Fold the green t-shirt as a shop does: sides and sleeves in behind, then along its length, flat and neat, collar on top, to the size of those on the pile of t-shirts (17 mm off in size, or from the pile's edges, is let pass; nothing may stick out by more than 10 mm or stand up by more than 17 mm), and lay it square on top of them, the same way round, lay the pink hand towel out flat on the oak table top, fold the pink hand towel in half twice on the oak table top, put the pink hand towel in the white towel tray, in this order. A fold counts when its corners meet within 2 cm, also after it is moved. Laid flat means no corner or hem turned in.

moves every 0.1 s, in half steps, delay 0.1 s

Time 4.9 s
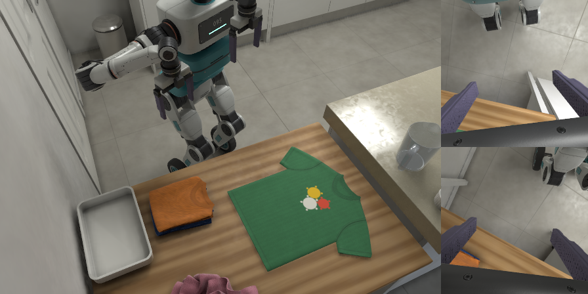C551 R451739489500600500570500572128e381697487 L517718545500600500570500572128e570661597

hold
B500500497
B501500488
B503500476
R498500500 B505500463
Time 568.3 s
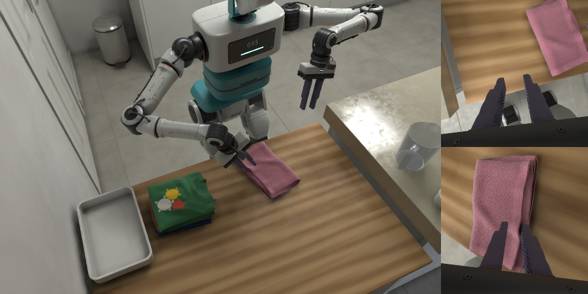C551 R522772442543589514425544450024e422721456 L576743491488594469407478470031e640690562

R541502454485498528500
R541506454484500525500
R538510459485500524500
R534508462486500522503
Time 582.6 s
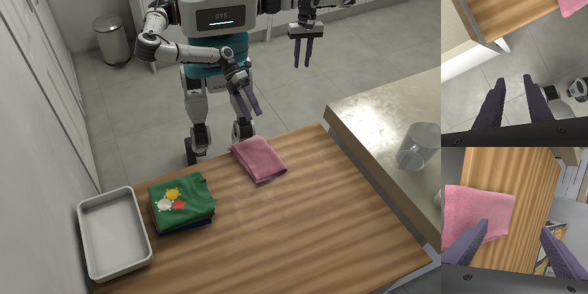C551 R523750487542557430529418451090e427686515 L575733543501598479400500493031e625692606

B481500484
R504502497 L502502498
hold
R502502498
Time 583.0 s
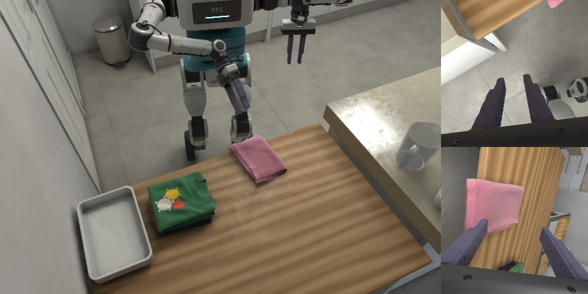C551 R515750495538557427526418450090e420686528 L570733548500598479400500498031e623692609

hold
hold
hold
L500500500
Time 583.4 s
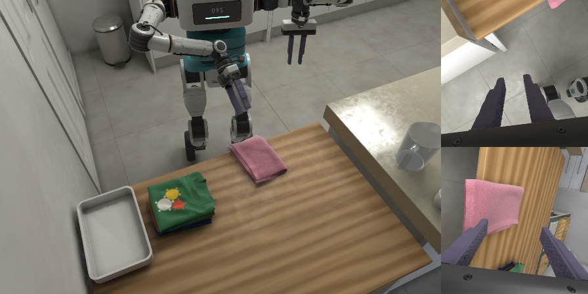C551 R516750494538557427527418450090e421686527 L570733548500598479400500498031e623692608

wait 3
L500502500
R500508500e500508500 L500508500e500508500
R500520500e500520500 L500520500e500520500
R500532500e500532500 L500532500e500532500
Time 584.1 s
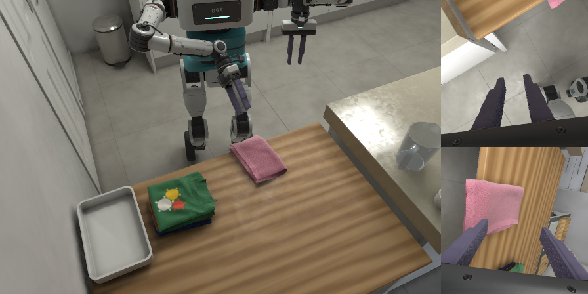C551 R516750494538557427527418450090e421686527 L570734548500598479400500498031e623692609

R500542500e500540500 L500542500e500540500
R500552500e502548498 L500550500e500544502
R500548500e502546498 L500546500e500542502
R500536500e500538500 L500538500e500536502
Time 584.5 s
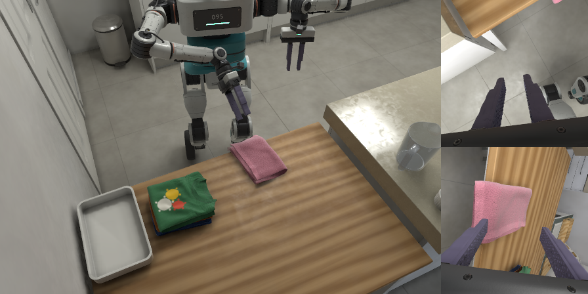C551 R516761494538557428527418449090e421697527 L570744548500598480400500498031e623703609

R500536500e500538500 L500536500e500538500
R500536500e500536500 L500536500e500538500
R500538500e500538500 L500538500e500536500
R500536500e500538500 L500538500e500536500
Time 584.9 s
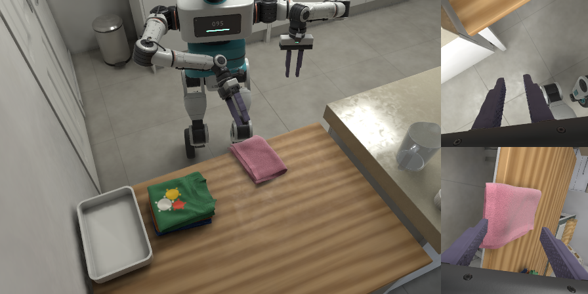C551 R516768494538557427527418450090e421703527 L570751548500598479400500498031e623709609

R500536500e500536500 L500536500e500536500
R500534500e500534500 L500534500e500534500
R500534500e500532500 L500532500e500534500
R500534500e500534500 L500534500e500534500
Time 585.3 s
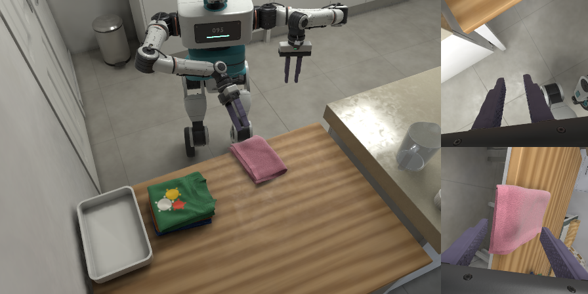C551 R516776494538557427527418450090e421711527 L570759548500598479400500498031e623717609

R500532500e500534500 L500532500e500534500
R500534500e500534500 L500534500e500534500
R500534500e500534500 L500534500e500534500
R500534500e500534500 L500534500e500534500
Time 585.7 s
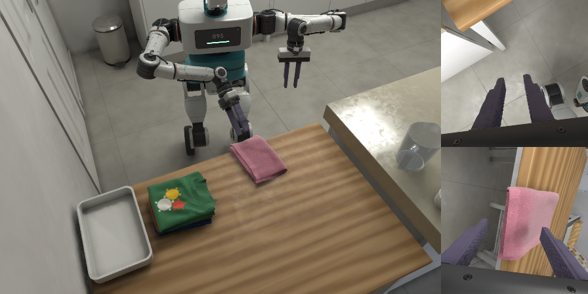C551 R516783494538557427527418450090e421719527 L570767548500598479400500498031e623724609

R500530500e500530502 L500530500e500534498
R500520500e498524502 L500520500e498530496
R500508500 L500508500
hold
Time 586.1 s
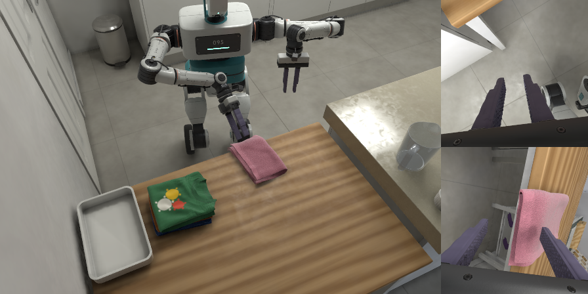C551 R516790494538557428527418449090e421725527 L570773548500598479400500498031e623731609

hold
hold
hold
R501502494 L500502500
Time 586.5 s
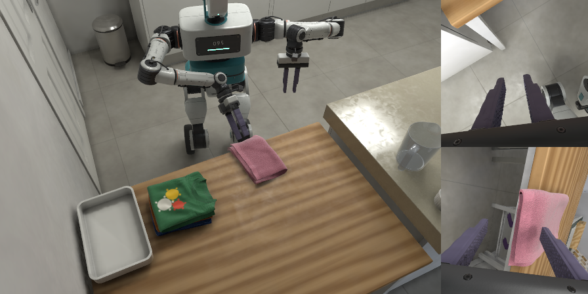C551 R516790494538557427527418450090e421726527 L570773548500598479400500498031e623732609

R504502486500500500504
R505500476
R508500471498502498507
R506500465
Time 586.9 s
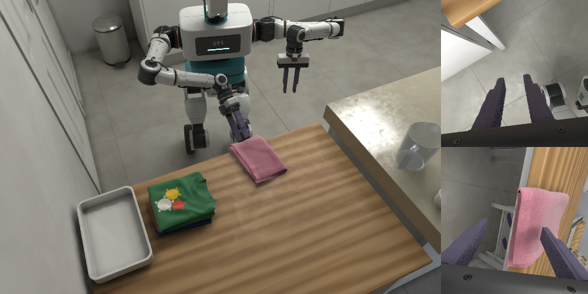C551 R517790491538557427526418450097e421726527 L570773548500598479400500498031e623732609

R508500465498500500503
R509500463498500500500
R509502463498502498500
R508500465
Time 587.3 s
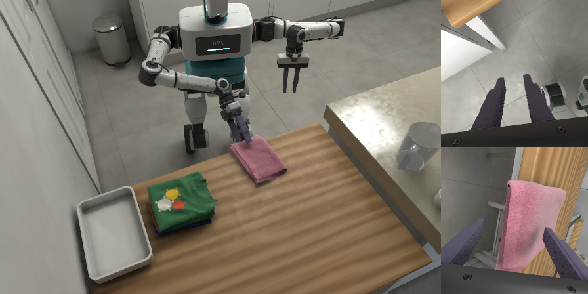C551 R518790484538556426525417450100e422727527 L570773548500598479400500498031e623732609

R508498469498500500500
R507498477
R506498485498500500503
R503496492
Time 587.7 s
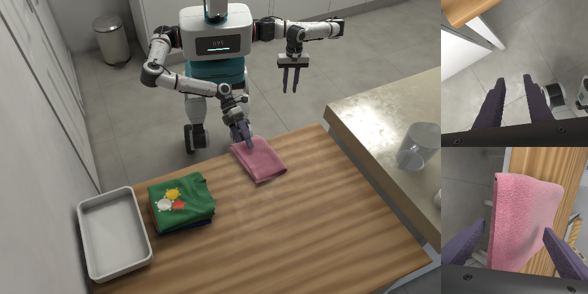C551 R520790477538555425525416451100e423728527 L570773548500598479400500498031e623732609

R502494496
R500490498
R500488500
R500486502e502486502
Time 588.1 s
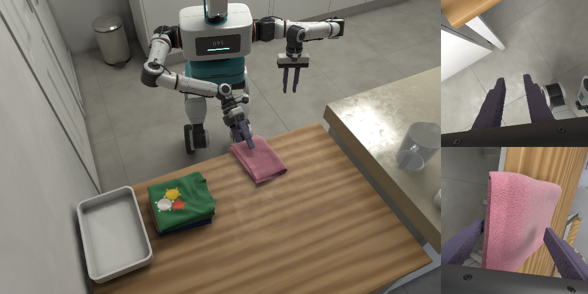C551 R520788476538554425525416452103e423728527 L570773548500598479400500498031e623732609

R500486504e502486502
R497486506e500488502
R497486506
R497486506
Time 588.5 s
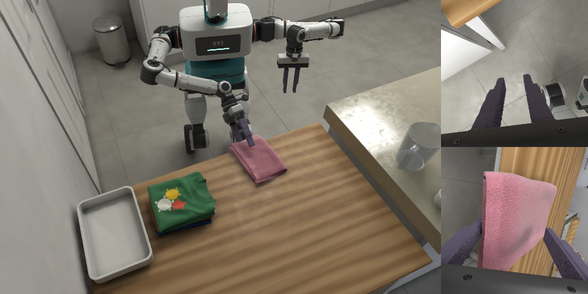C551 R520785476538554425525416452103e423725527 L570773548500598479400500498031e623732609

R498486504
R498486502
R498488504
R500490504
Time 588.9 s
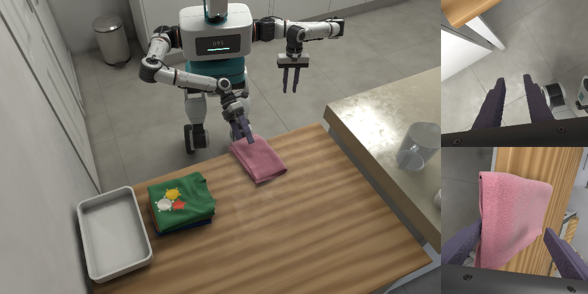C551 R520782477538554425524416452103e422723528 L570773548500598479400500498031e623732609

R500494502
hold
R500500500
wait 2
R500498500500500500497
R500494500
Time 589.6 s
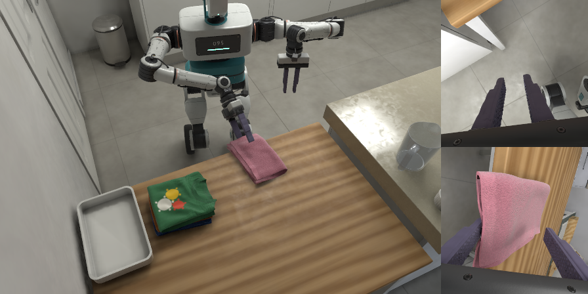C551 R519781478538554425525416452103e422722528 L570773548500598479400500498031e623732609

R500490500
R500488500
R500488498500500500486
R500488498500500500480
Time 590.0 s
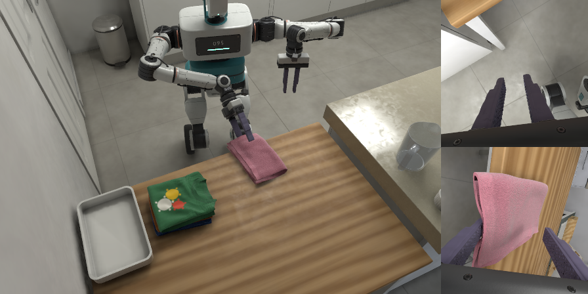C551 R519779478538554425525416452100e422721528 L570773548500598479400500498031e623732609

R500490498
R500494498
hold
hold
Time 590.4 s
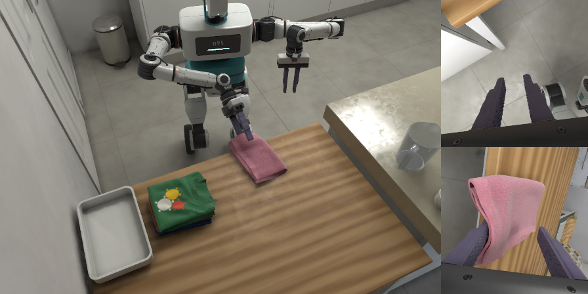C551 R519777477538554425525416452080e421720528 L570773548500598479400500498031e623732609

hold
R500504502500500500510
R500508502500500500521
R500516502
R502522502500500500520
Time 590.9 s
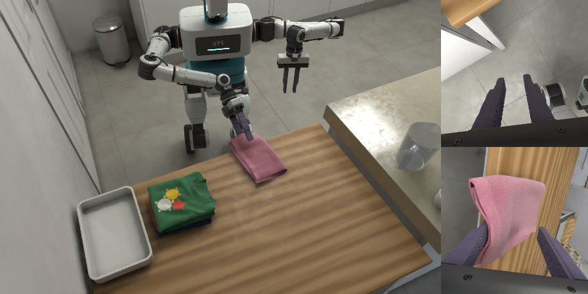C551 R519778478538554425525416452084e421721528 L570773548500598479400500498031e623732609

R502524500
R500526498
R500526496
R501528494
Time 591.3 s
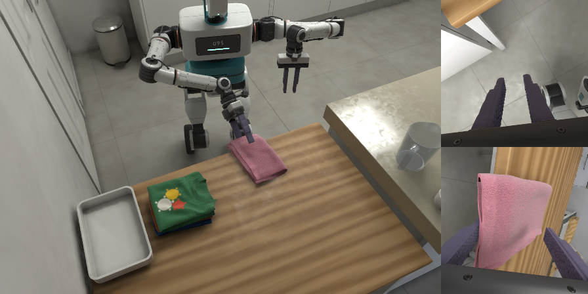C551 R520783478538554425525416452104e422724527 L570773548500598479400500498031e623732609

R503528494
R503526494e506508499
R503520490e508506499
R506514487
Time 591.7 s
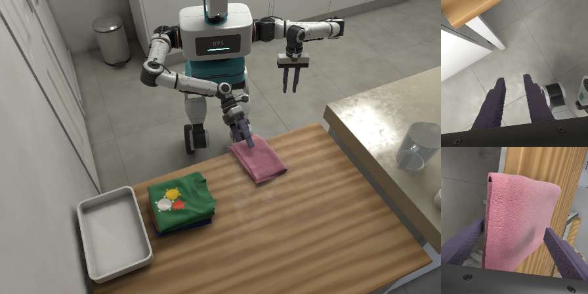C551 R520789476538554425524416452104e424727527 L570773548500598479400500498031e623732609

R508510483
R508504481
R506500483
R505498489
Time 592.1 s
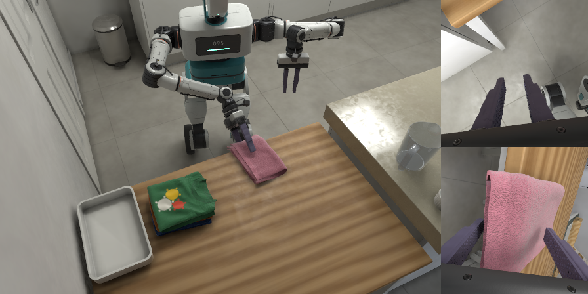C551 R522791473538554425525416452104e425729527 L570773548500598479400500498031e623732609

hold
hold
hold
R500498500
R498494502
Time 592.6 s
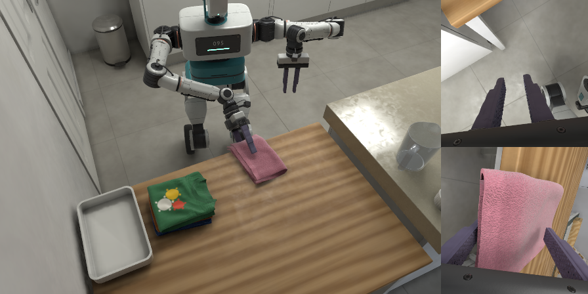C551 R522791471538554425525416452104e426729527 L570773548500598479400500498031e623732609

R498490504
R497488506
R497490510
R494490513500500500497
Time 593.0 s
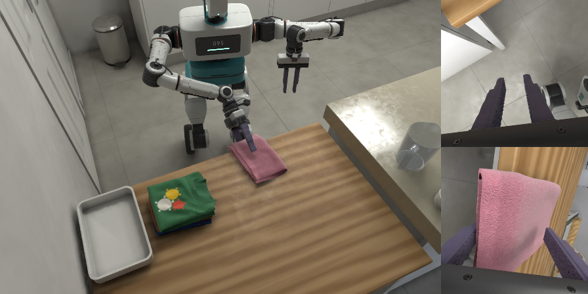C551 R522789472538554425525416452104e425728527 L570773548500598479400500498031e623732609

R492492513
R494492513500500500493
R495490511
R497488510500500500496
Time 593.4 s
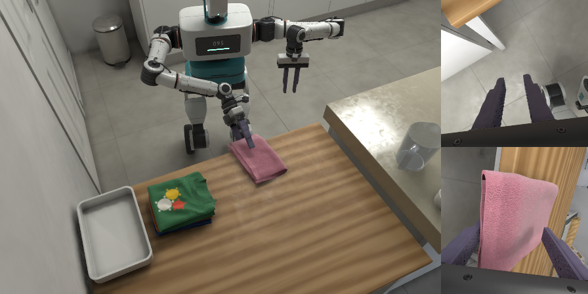C551 R520787475538554425525416452097e424727527 L570773548500598479400500498031e623732609

R497484508
R497484506500500500491
R498484504
R498484504500500500488
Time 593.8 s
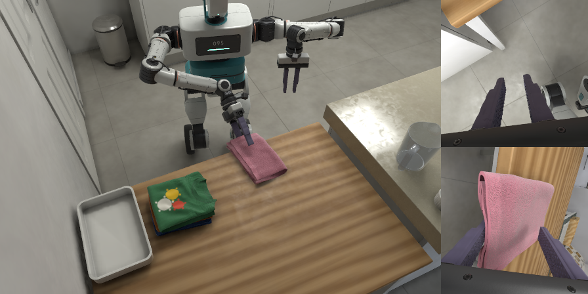C551 R520783477538554425524416452084e422724527 L570773548500598479400500498031e623732609

R498484502
R500484502502500500488
R500488502
R500492502500500500500
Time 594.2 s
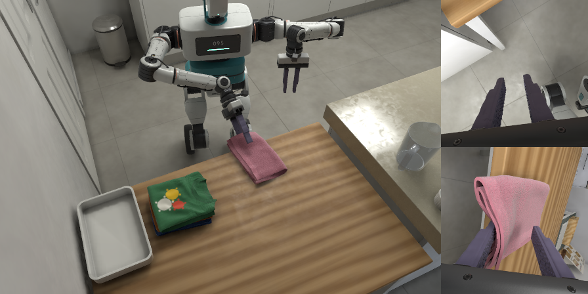C551 R520780477538555425525416451060e422722528 L570773548500598479400500498031e623732609

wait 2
R500500500
hold
R500500500500500500492
R500504502
R498506502500500500482
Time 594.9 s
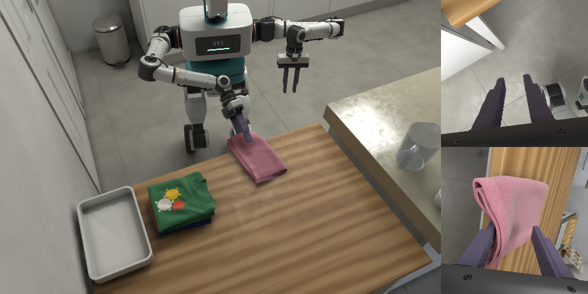C551 R519779478538555425525416451060e421722528 L570773548500598479400500498031e623732609

R498508504
R497510506500500500491
R497510506
R498508504500500500492
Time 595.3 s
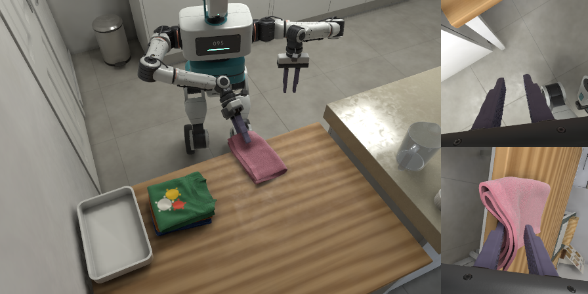C551 R519781478538554425525416451033e421723528 L570773548500598479400500498031e623732609

R498508504
R498508504500500500494e502500500
R498508504e504498500
R498506504500500500495
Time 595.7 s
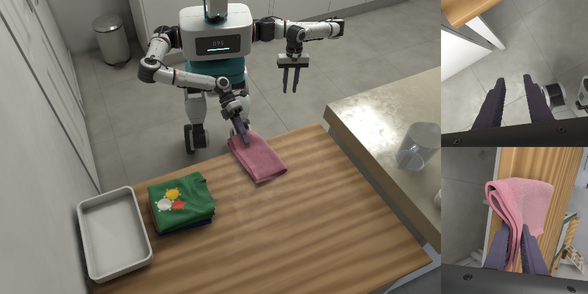C551 R518783479538554425525416451019e421723528 L570773548500598479400500498031e623732609

R498504504
R498504504
hold
hold
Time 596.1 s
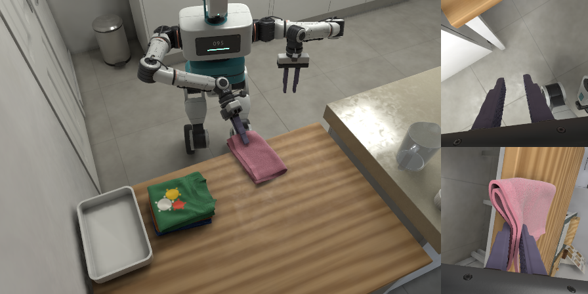C551 R518784480538554425525416451015e421724528 L570773548500598479400500498031e623732609

R500500500500500500493
R500502500500500500493
R500502500500500500495
R500502500500500500495
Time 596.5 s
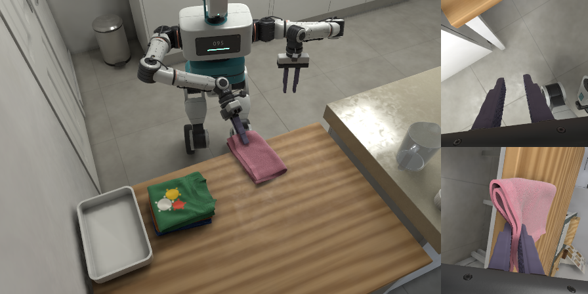C551 R518784480538554425525416451011e421724528 L570773548500598479400500498031e623732609

R500500500500500500495
hold
hold
hold
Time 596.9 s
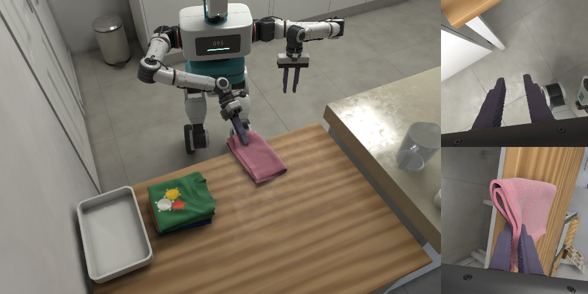C551 R518784480538554425525416452010e421724528 L570773548500598479400500498031e623732609

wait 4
R500494498
R502484496502500500500
R505472493
R505466491504500502500
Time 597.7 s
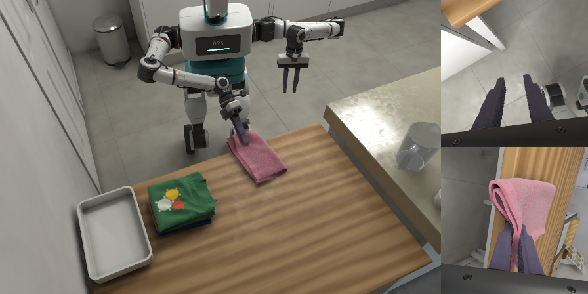C551 R518783480538555426525416451010e421723528 L570773548500598479400500498031e623732609

R505462489504500502500
R508456487504500500500
R508458485506500503500
R508460483507500505500
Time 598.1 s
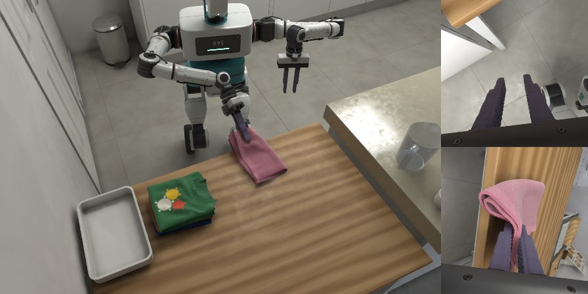C551 R519775477537557427526418449010e421718529 L570773548500598479400500498031e623732609

R508460481508500503500
R509462479508500503500
R511462479509500505500
R513462479509500505500
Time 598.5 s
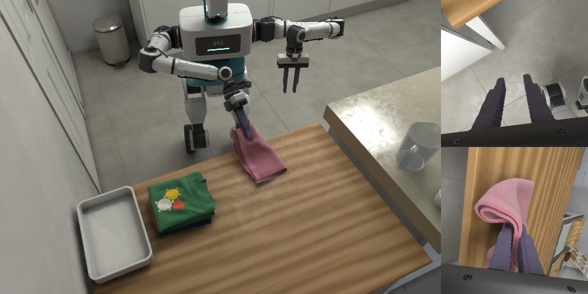C551 R521766473536562430528422444010e423713530 L570773548500598479400500498031e623732609

R511464479508502503500
R511466477508502503500
R513466473509500505500
R513468473509500505500
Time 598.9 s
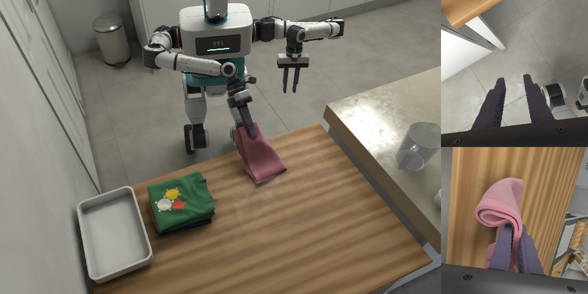C551 R524758468533568434530427439010e429710531 L570773548500598479400500498031e623732609

R513470475508500503500
R511474477508500503500
R508480481506500503500
R508486487504500502500
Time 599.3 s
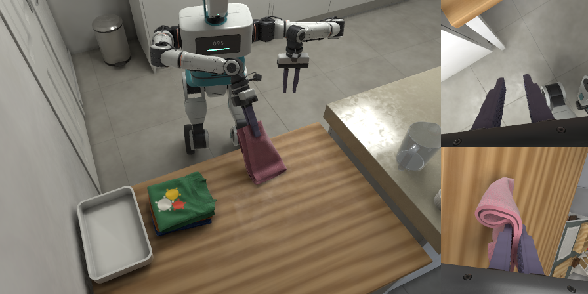C551 R527751463531573439533432435010e436709532 L570773548500598479400500498031e623732609

hold
R500498498
hold
hold
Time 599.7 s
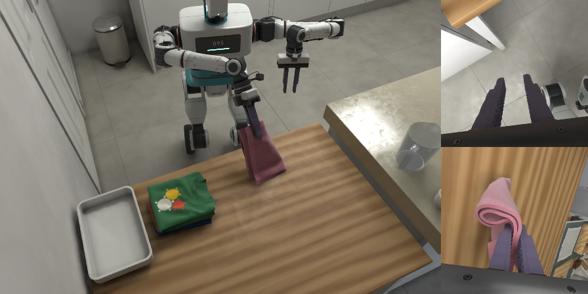C551 R528750461531574440534433434010e439709533 L570773548500598479400500498031e623732609

hold
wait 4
L500498500
R500492500e504488502 L500492500e500494500
R500482500e504476502 L500482500e500482500
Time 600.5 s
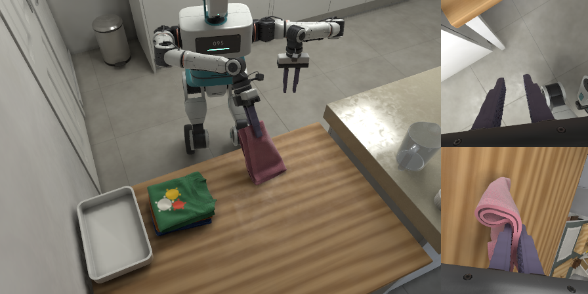C551 R528750461531574440533433434010e439709533 L570773548500598479400500498031e623732609

R500468502e502466502 L500470500e500468500
R500460502e502460500 L500460500e500462498
R500450502e504454502 L500450500e500456498
R500452500e504456502 L500452500e500456498
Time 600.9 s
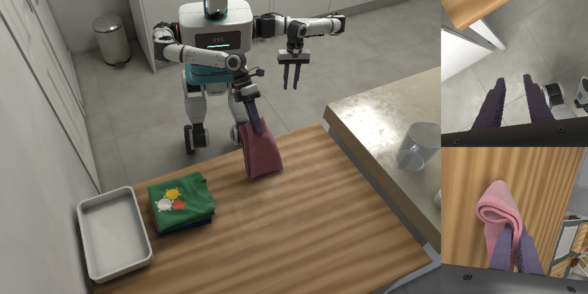C551 R528743461531574440533433434010e439702533 L570767548500598479400500498031e623726608

R500456500e502460500 L500456500e500460498
R500458500e502458500 L500458500e500458500
R500458500e502458500 L500458500e500458500
R500456502e502458500 L500458500e500458500
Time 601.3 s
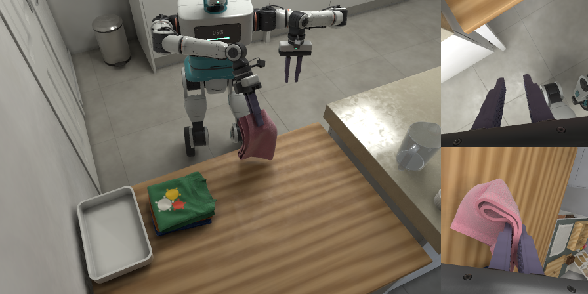C551 R528733461530574440533433434010e440693533 L570756548500598479400500498031e623716608

R500462502e500460500 L500462500e500460500
R500462500e500460500 L500460500e500460500
R498458500e502458500 L500456500e500458500
R498460500e502460500 L500460500e500460500
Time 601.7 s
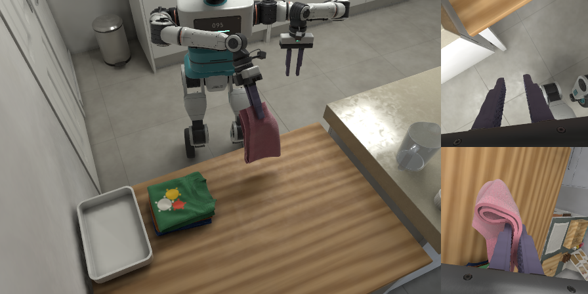C551 R528724461531574440533433434010e440684533 L570747548500598479400500498031e623707608

R500464500e502462500 L500464500e500462500
R500464500e502462498 L500464500e500462500
R500458502e502460500 L500460500e500458500
R500460502e502462500 L500462500e500460500
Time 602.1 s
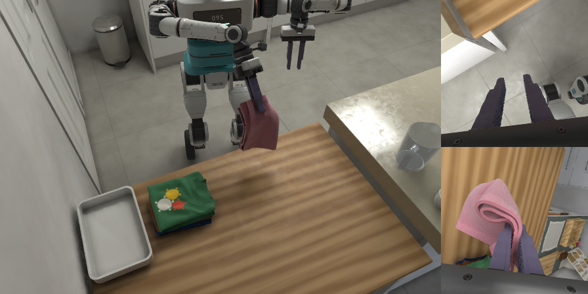C551 R528715461530574440533433434010e440675533 L570739548500598479400500498031e623699608

R500464500e502464500 L500464500e500464502
R500474500e500466498 L500472500e502466502
R500484500e498476498 L500484500e502476504
hold
